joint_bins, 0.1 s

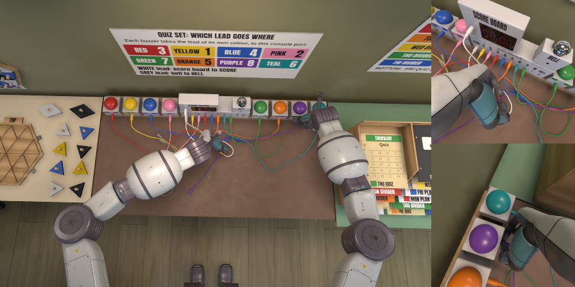R joints 99 36 -95 47 86 -67 114, 938 -390 46, 22 55 -80, -7 -81 -58, 0, tips 22 43 133, 28 70 137, 9 55 79. L joints 95 29 -89 87 64 -62 118, 807 -37 96, -7 -66 -75, -66 -53 53, 10, tips 24 -36 133, 26 -80 135, 9 -55 93. Torso joints 493. Base. Camera 558 -4 1236, 22 0 -98, 2 -100 1

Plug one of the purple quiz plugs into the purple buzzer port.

129 130 128 130 128 127 129 5 128 126 128 128 130 128 128 128 128 128 128 128 128 128 128 128 23 128 128 128 128 128 128 128 128 128 128 128 128 128
